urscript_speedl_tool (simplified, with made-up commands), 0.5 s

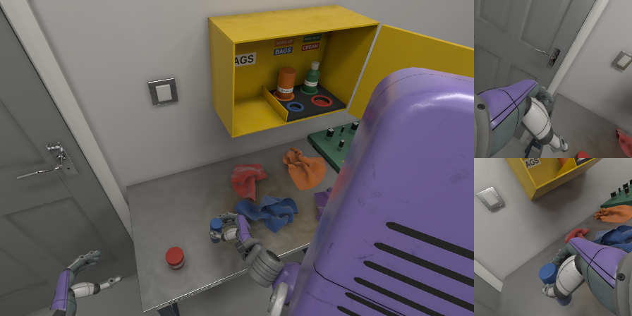R -47 709 413, -83 47 31, 35 0 94, 31, tips 16 20 124, 21 66 126, 4 66 126, -12 63 122. L -320 652 259, 53 50 69, 79 0 -61, 80, tips 15 1 125, 21 -94 125, 4 -94 125, -13 -95 122. Base. Camera 824, 1 70 71, 100 -2 0

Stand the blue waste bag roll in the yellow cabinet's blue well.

right: speedl(in_tool([0.125, 0.136, -0.081, -0.14, 0.00, 0.08]), a=5)
right: rq_move(212)
right: set_thumb([-0.002, 0.000, 0.001])
right: set_index([0.000, 0.000, 0.000])
right: set_middle([0.000, 0.000, 0.000])
right: set_ring([0.000, 0.000, 0.000])
left: speedl(in_tool([0.000, 0.000, 0.000, 0.00, 0.00, 0.00]), a=5)
left: rq_move(41)
left: set_thumb([0.000, 0.000, 0.000])
left: set_index([0.000, 0.000, 0.000])
left: set_middle([0.000, 0.000, 0.000])
left: set_ring([0.000, 0.000, 0.000])
set_base([0.000, 0.000, 0.000])
